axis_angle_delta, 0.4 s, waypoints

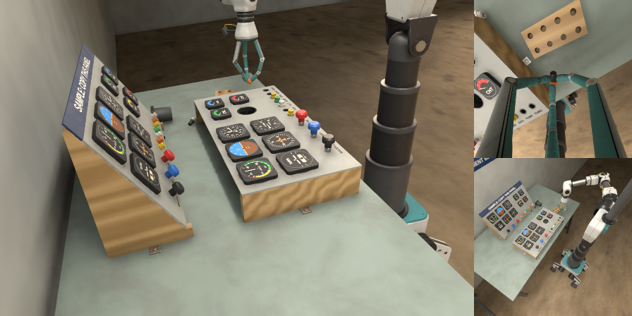R 448 -285 903, 3 6 -100, -89 -45 -5, 13, tips 0 -11 198, 11 7 199, -13 6 199. Base. Camera 733 1030 1392, -14 -84 -53, -97 21 -8

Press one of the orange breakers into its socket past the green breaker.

position: -1.9 -1.5 -0.1; rotation: -0.10 0.24 0.97 32.3; gripper: 0.0; thumb: 0.0 1.2 -0.4; index: -1.9 -1.3 -0.9; middle: 2.0 -0.6 -0.7
base: 0.0 0.0 0.0
